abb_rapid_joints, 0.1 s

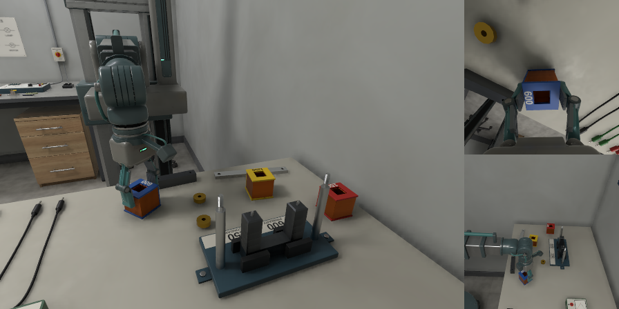R joints -2 87 51 51 0 -87 -38, 611 19 43, 0 0 -100, 65 -76 0, 57. Torso joints 610. Camera 1096 37 349, -84 33 -42, 36 93 2
MoveAbsJ [-1.9,87.0,50.8,50.8,0.1,-86.9,-38.4], vmax, fine, tool0;
g_MoveTo 56.8;
Set_torso [609.6];

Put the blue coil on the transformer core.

MoveAbsJ [-2.2,88.3,52.1,52.1,0.1,-88.2,-39.0], vmax, fine, tool0;
g_MoveTo 46.8;
